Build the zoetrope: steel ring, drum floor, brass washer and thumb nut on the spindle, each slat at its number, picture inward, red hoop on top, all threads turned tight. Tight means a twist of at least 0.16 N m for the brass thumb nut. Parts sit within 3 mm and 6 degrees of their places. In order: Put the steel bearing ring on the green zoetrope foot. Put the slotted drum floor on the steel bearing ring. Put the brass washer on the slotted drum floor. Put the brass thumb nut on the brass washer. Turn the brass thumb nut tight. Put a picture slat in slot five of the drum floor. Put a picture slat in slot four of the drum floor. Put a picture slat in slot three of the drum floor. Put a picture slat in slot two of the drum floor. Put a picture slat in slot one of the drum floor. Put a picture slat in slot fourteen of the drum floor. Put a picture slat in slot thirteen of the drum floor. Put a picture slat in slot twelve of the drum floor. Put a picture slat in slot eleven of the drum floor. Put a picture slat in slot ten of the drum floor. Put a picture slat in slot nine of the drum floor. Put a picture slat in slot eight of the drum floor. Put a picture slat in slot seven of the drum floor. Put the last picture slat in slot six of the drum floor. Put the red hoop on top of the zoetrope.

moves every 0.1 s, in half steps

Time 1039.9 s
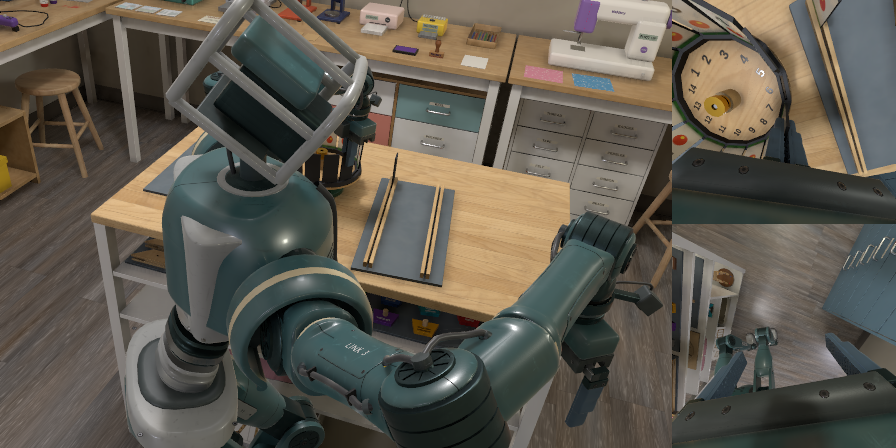C534 R578651389500600500529500404110e527600333 L520684591495600505563507423003e448639580

hold
hold
hold
L500498500500500498508
L500490500
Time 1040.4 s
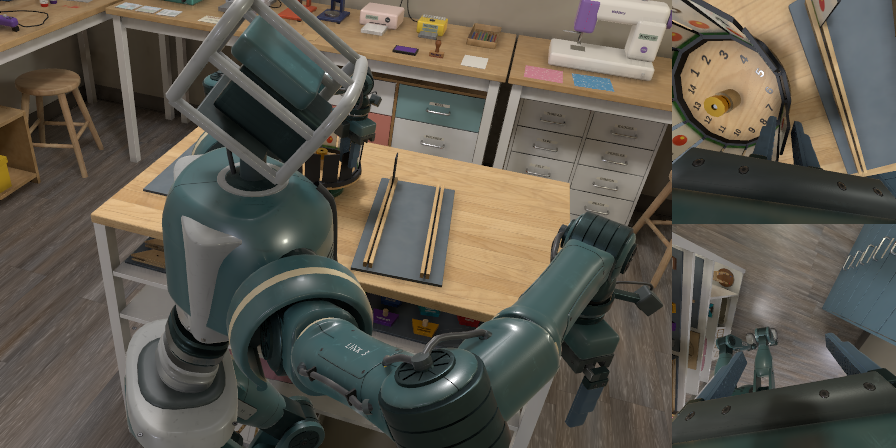C534 R578651389500600500529500404110e527600333 L520684591496600505563506422022e448639579

L500476500
L502454502500498500500
L507438505500494500500
L525444518498484500500
L548454533498470498497
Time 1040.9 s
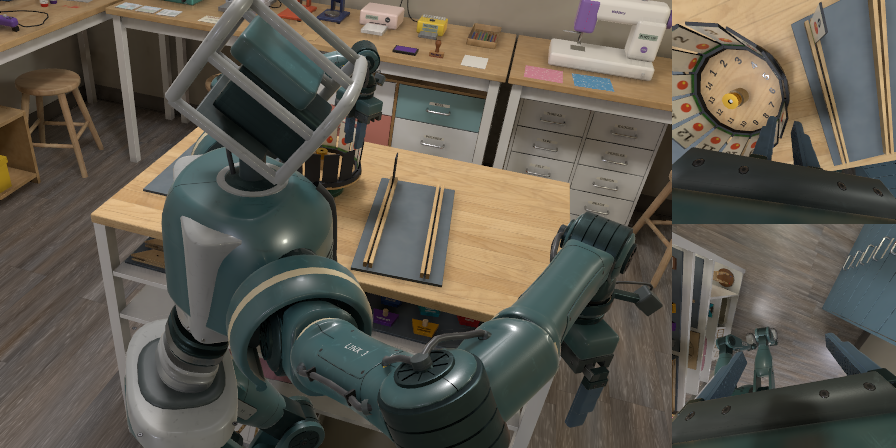C534 R578651389500600500529500404110e527600333 L523671594496600503570505428022e453638580

Re500500502 L573474552497452496500e584496509
L591494565497440494500e602492505
L595512568497438494500
L588532561499446496500
L570554550501464496500
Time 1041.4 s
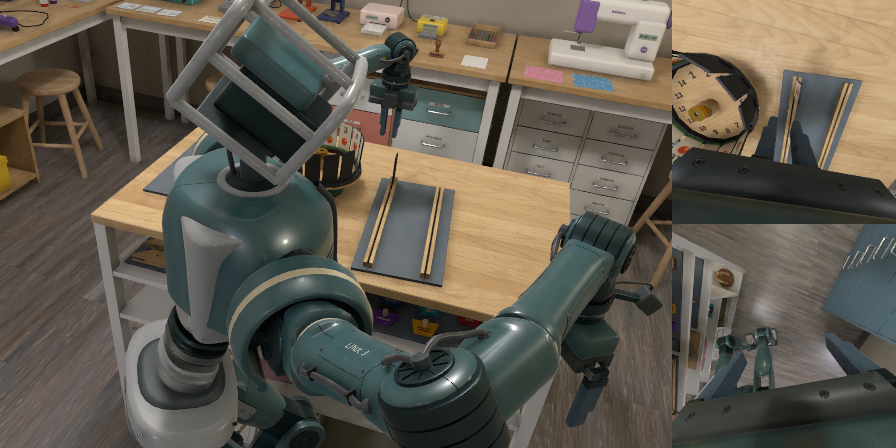C534 R578651389500600500529500404110e527600334 L547673609499600499596501471019e479638581

L550568537502480498500
L528560524502490498500
L514544512
L505522505
hold
